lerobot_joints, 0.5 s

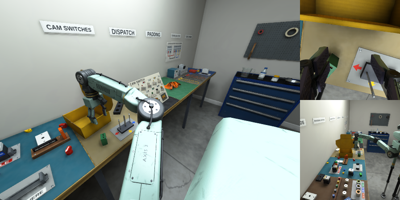R joints 64 106 -81 77 104 -102 -1, 757 -231 128, 0 0 -100, 28 -96 0, 68. Torso joints 618. Base. Camera 216 -68 522, 57 -65 -50, -75 -66 0
{"j1.pos": 63.6, "j2.pos": 106.0, "j3.pos": -81.0, "j4.pos": 76.7, "j5.pos": 103.8, "j6.pos": -102.0, "j7.pos": -0.7, "grip.pos": 57, "t1.pos": 617.8, "forward.pos": 0.0, "left.pos": 0.0, "turn_left.pos": 0.0}

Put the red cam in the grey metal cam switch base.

{"j1.pos": 77.0, "j2.pos": 108.2, "j3.pos": -75.4, "j4.pos": 77.4, "j5.pos": 105.3, "j6.pos": -107.9, "j7.pos": -19.8, "grip.pos": 29, "t1.pos": 618.5, "forward.pos": 0.0, "left.pos": 0.0, "turn_left.pos": 0.0}
